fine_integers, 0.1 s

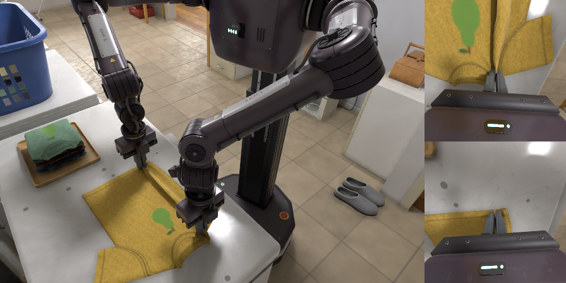R 439 -176 15, 1 0 -100, -97 26 -1, 4. L 513 109 14, 0 0 -100, -97 26 0, 4. Base. Camera 837 362 665, -62 -42 -66, -56 83 0
43950,-17634,1491,-19132,24859,-102,375,51280,10937,1450,-19108,24925,-85,380,0,0,0

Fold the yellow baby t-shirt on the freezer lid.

43909,-17778,1706,-19155,24882,-81,0,51355,10973,1666,-19115,24914,-35,0,-4,1,-1
